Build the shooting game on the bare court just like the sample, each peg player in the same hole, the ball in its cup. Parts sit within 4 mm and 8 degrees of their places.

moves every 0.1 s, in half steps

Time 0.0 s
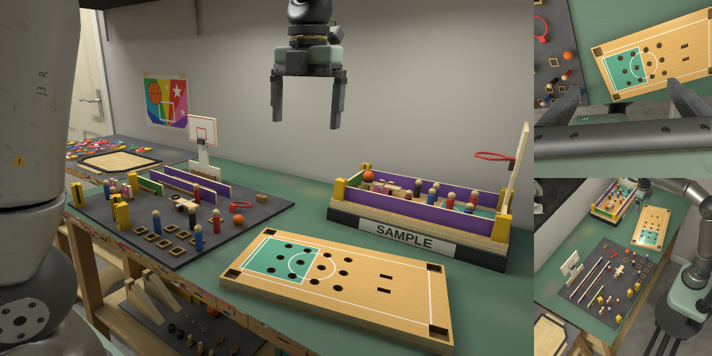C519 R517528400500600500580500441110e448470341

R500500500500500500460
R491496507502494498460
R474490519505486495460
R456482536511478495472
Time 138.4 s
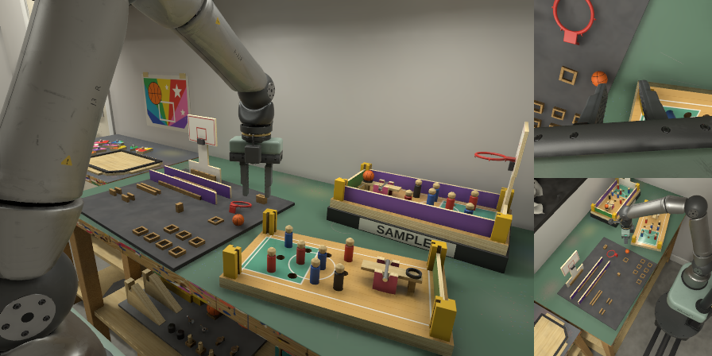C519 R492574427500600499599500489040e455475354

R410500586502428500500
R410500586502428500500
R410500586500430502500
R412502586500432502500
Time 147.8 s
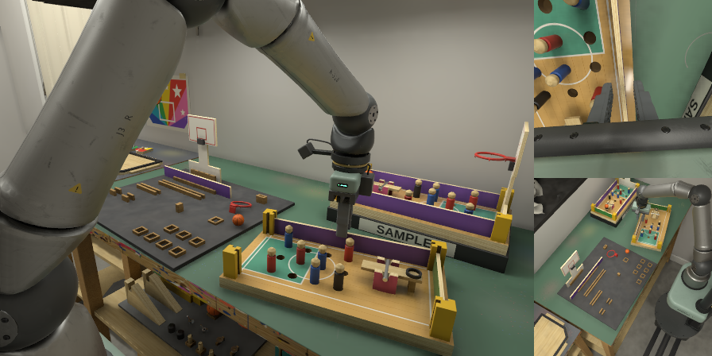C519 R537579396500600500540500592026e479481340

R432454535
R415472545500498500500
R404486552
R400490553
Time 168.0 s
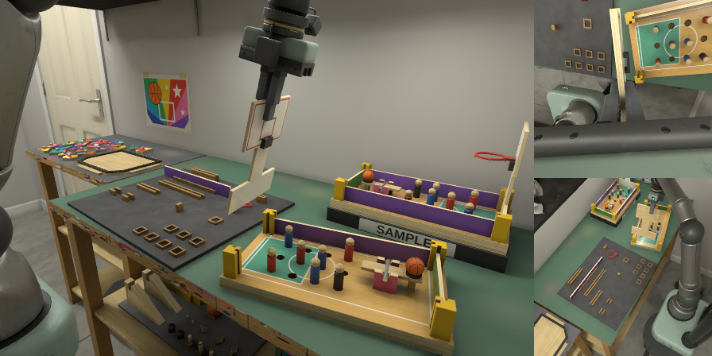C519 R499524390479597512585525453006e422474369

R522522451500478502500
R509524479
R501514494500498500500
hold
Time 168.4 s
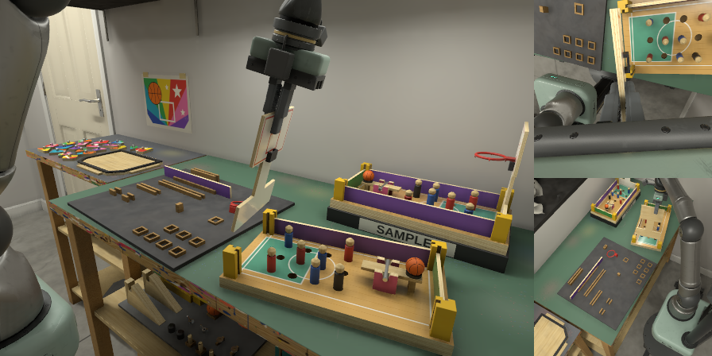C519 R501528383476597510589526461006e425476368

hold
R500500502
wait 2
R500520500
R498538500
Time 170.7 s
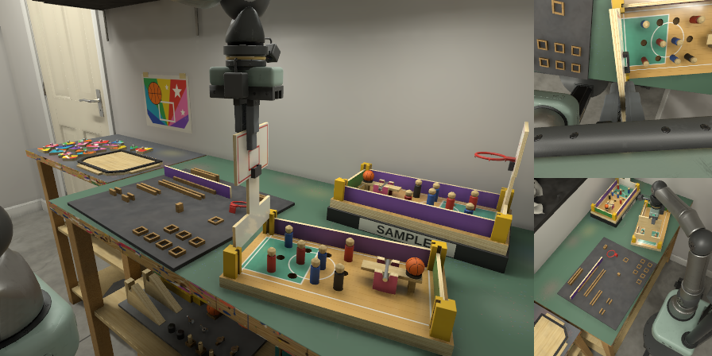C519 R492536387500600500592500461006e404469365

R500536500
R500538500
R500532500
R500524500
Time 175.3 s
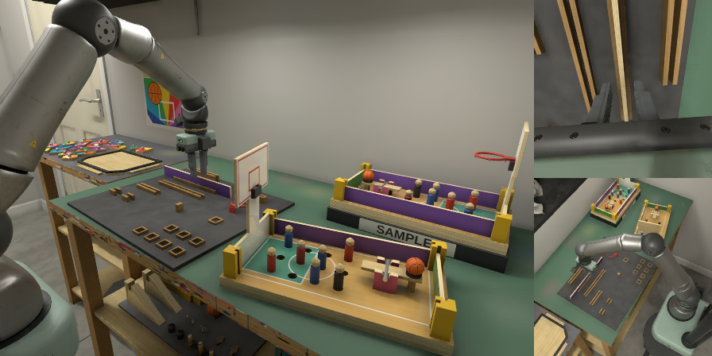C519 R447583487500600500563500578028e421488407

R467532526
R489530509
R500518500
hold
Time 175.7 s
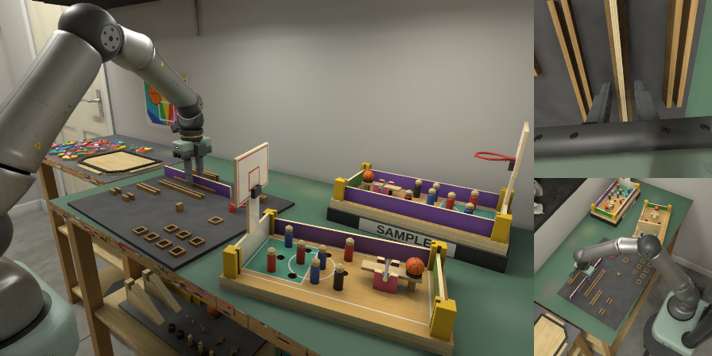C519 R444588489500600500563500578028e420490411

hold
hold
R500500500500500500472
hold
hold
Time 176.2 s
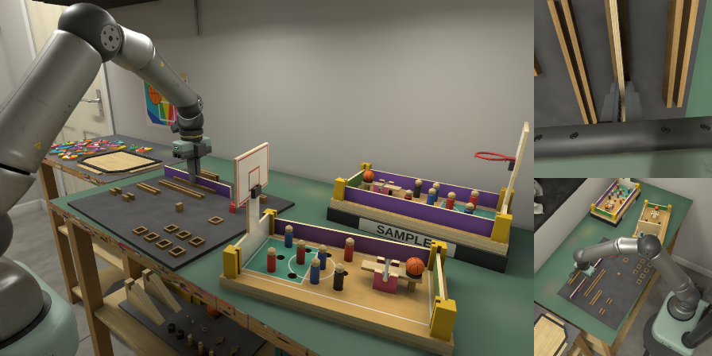C519 R444588489500600500563500578005e420490411

hold
R500488500
R500470500
R513450488
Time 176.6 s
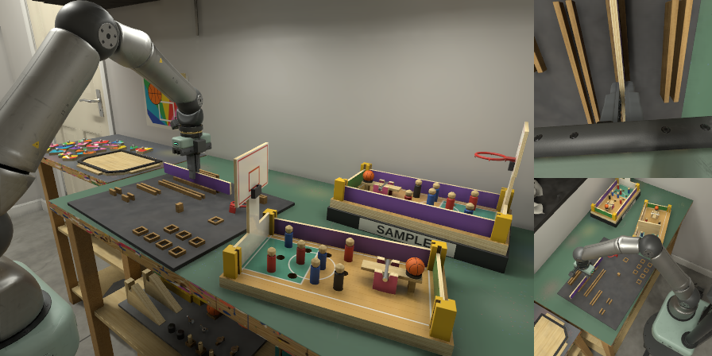C519 R444584489500600500562500578005e420489410

R535436470
R558438448
R574454434
R585466425
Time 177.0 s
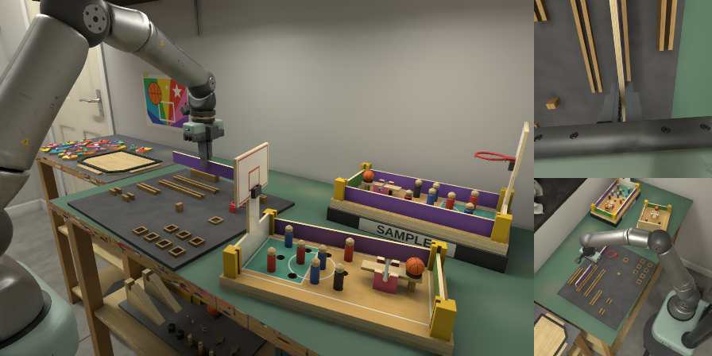C519 R458572477500600500563500578005e421484401

R591472418
R590476416
R591478418
R591476418
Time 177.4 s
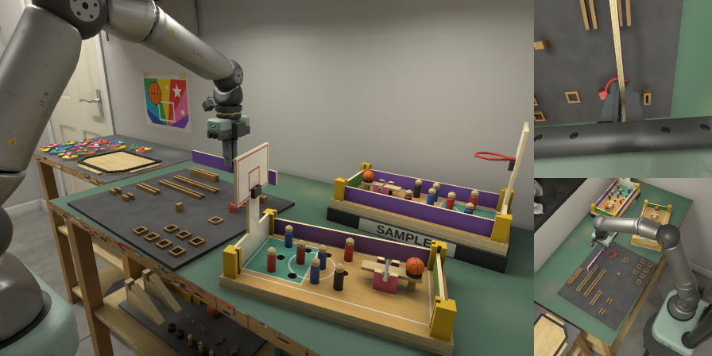C519 R476568461500600500563500578005e425481391

R591476418500502500500
R588476414502512500500
R583476409502524498500
R575474404501542496500
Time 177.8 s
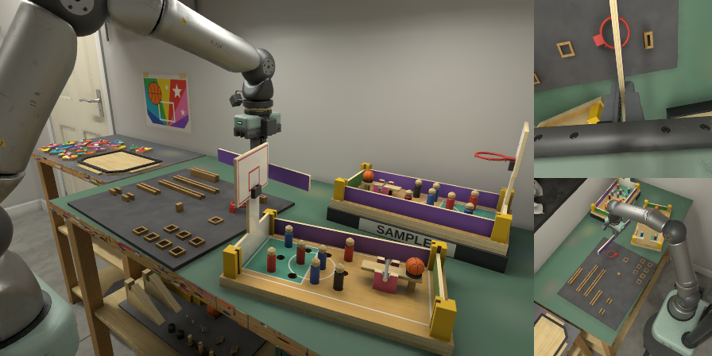C519 R495562442500600501569499572005e428480384

R568474399503560494500
R558476396503576492500
R547476395503590492500
R540478400501596490500
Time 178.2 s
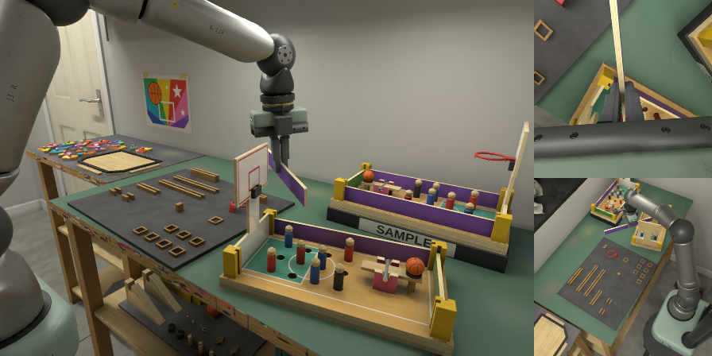C519 R509556416508600501599492514005e426478377

R532480403499598490500
R527480406499598490500
R526480404497598490500
R524482404493598493500
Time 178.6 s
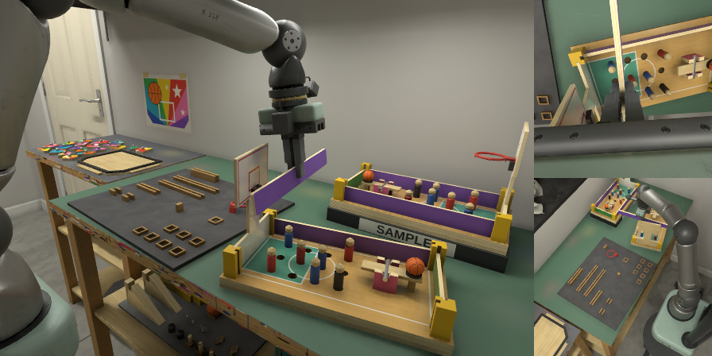C519 R515552395513599491581485444005e423476374

R525482406491598493500
R523482406491598493500
R520484405491598495500
R520492405490598497500
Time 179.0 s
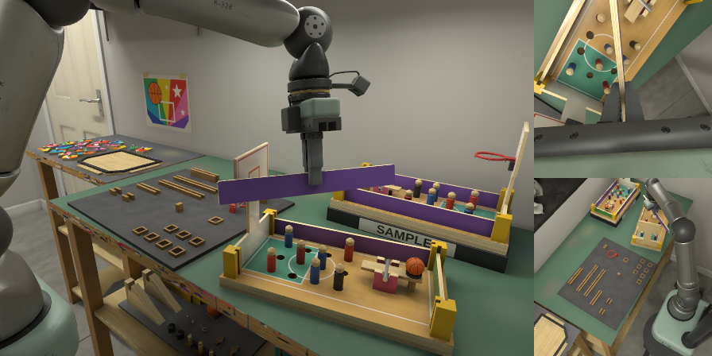C519 R520548374505597478521477405005e427478375

R519504407490596499500
R516524419490584499500
R510548438492566501500
R507564463496542500500
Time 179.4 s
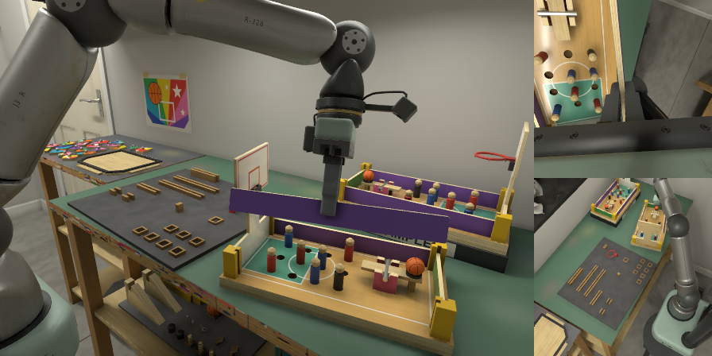C519 R523556358490596473466471410005e439484377

R504570483498518500500
R500560496
R500544502500500500500
R500526500
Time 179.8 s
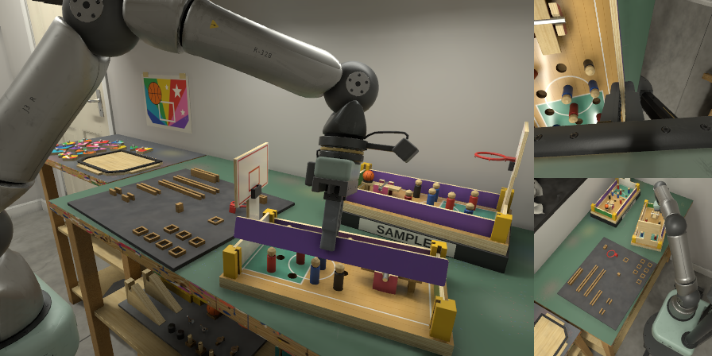C519 R523567357488596473462471412005e443488378

hold
hold
hold
R500512502
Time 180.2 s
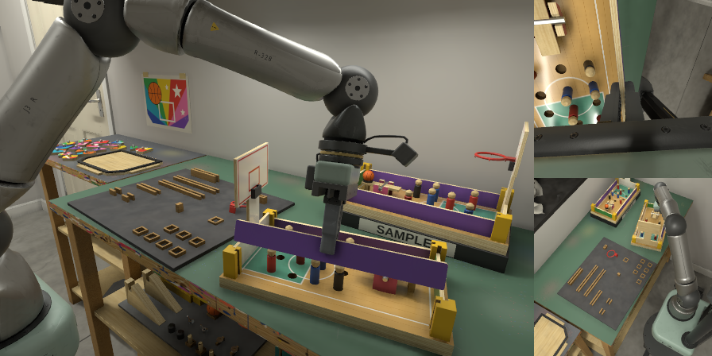C519 R523568357488596473462471412005e443488378

R500524500
R500526500
R500520502
R501512506504500498500
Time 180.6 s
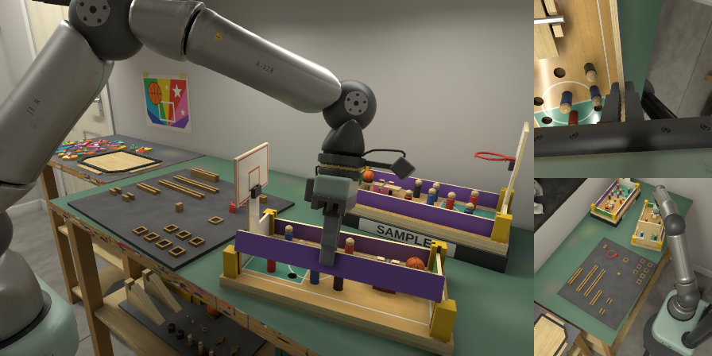C519 R523573357488596473462471412005e444489378

R503504508510500497500
R502500502523500489500
R500502498534500484500
R497506494533500486500
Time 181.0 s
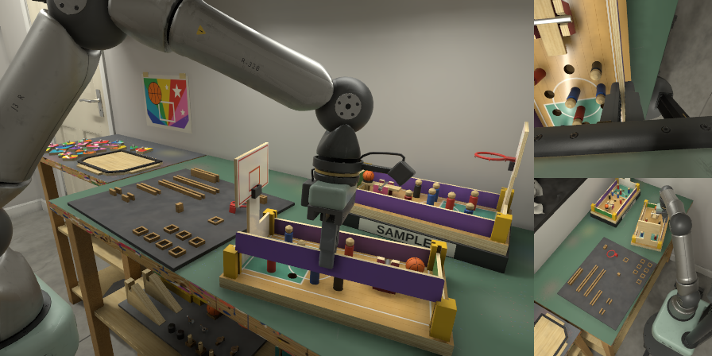C519 R523574357495599489461488409005e441485373

R497508494525500489500
R498506496
hold
hold
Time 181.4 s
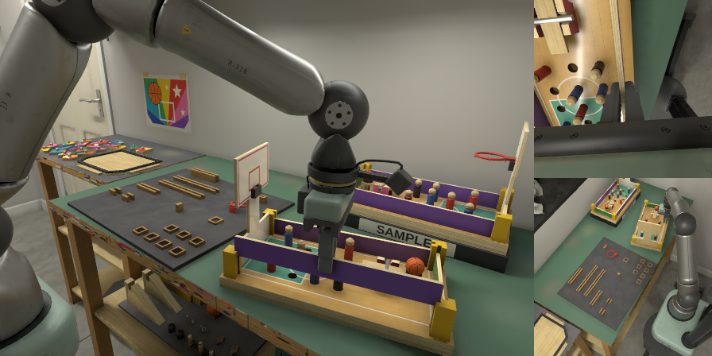C519 R523575357500600500460500408005e439483369

hold
hold
hold
R500514498
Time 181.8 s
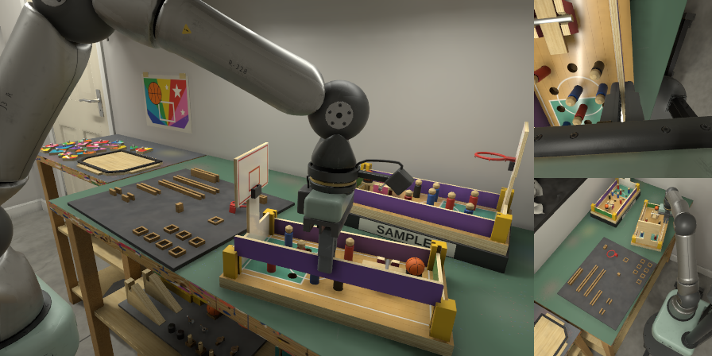C519 R523575357500600499460500408005e439484369

R500530498
R500540500
R500538500502500500500
R500532500
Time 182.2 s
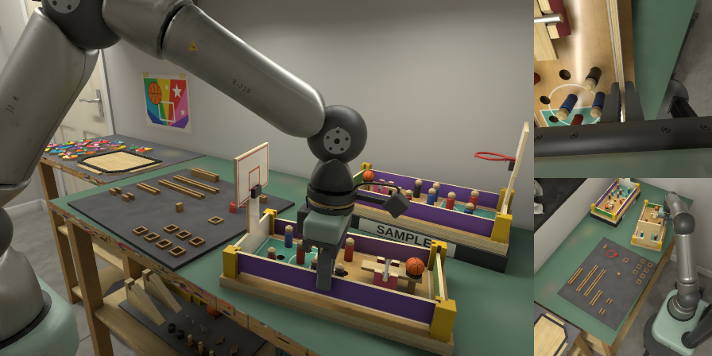C519 R523583357500600500460500408005e442485369

R500522500
R500512500
hold
hold
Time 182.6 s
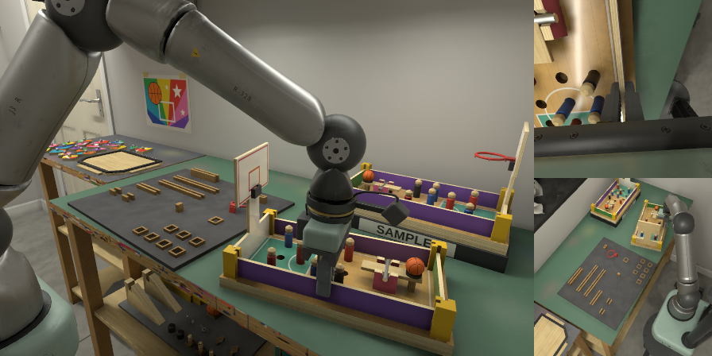C519 R523585357500600500460500408005e443486369

R500502500498500500521
hold
R500500500500500500500
hold
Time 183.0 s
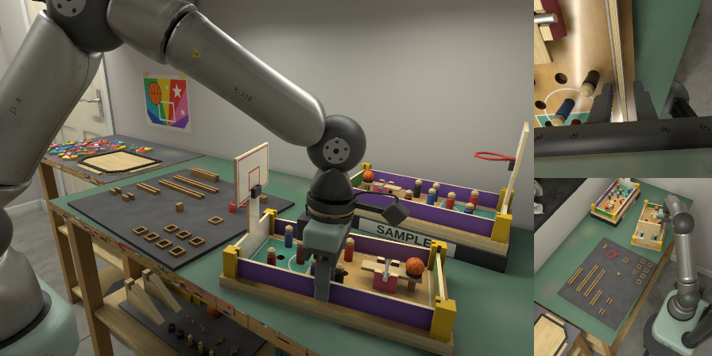C519 R523586356500600500460500408026e443486369

R500490500
R500470500
R500450514500506500500
R501434538500516500500
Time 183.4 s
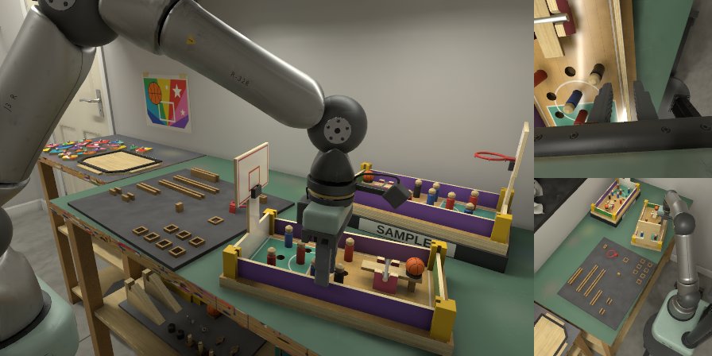C519 R523580358500600500459500409026e441485369

R502440568498530500500
R504464596498542498500
R504488614498548498500
R503500621498550498500
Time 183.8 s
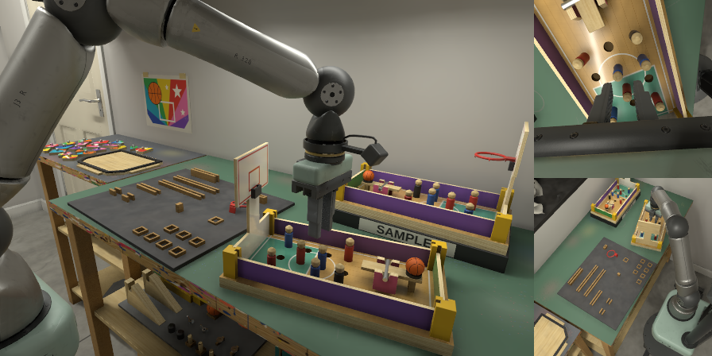C519 R524571380501600498431499428026e437484378

R499506619498554498500
R491510620498554498500
R481508619498556498500
R466508615498556498500
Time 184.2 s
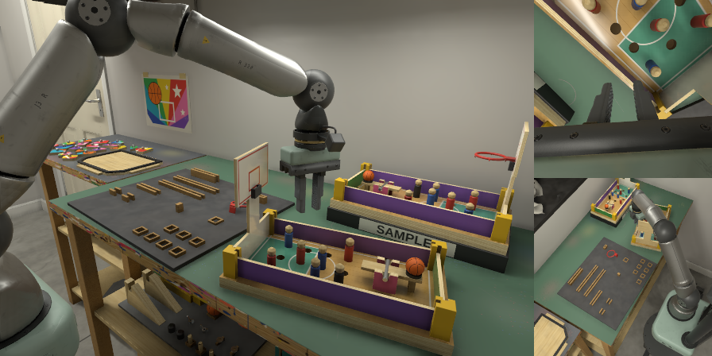C519 R521572403501600496410499457026e436487391

R451508609498556498500
R438508602498558500500
R427508596498556500500
R418510589498554500500
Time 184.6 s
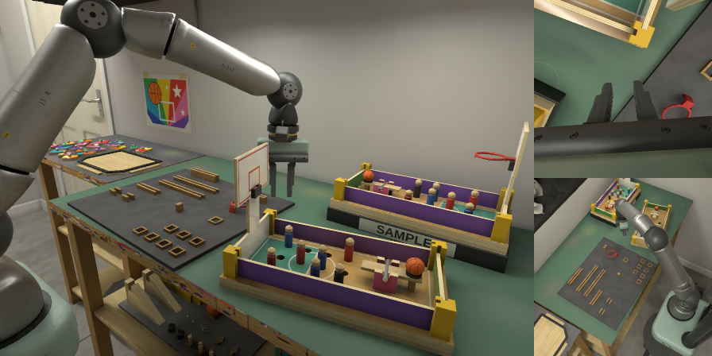C519 R506575429499600494400499503026e427488402

R414510585498552500500
R415510581498552502500
R423516574498548502500
R433524563498540502500
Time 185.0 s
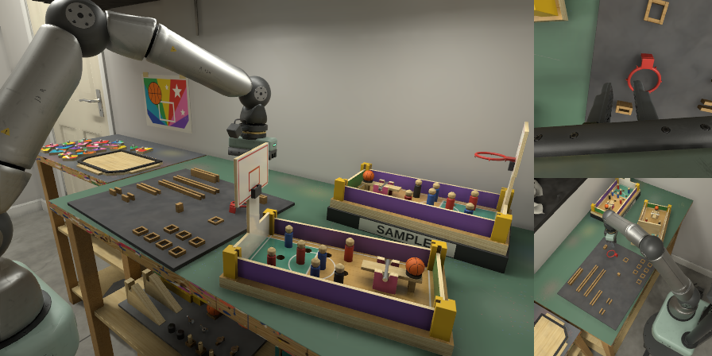C519 R488578446496600493408499540026e417487409

R451528546498528502500
R474528521498514500500
R493520507500506500500
R498508502
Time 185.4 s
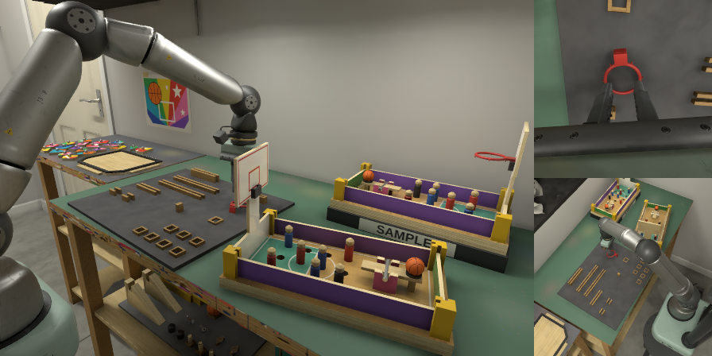C519 R483582450495600493413499549026e414489413

R500502500
hold
hold
R500500500500500500540
R500500500500500500540
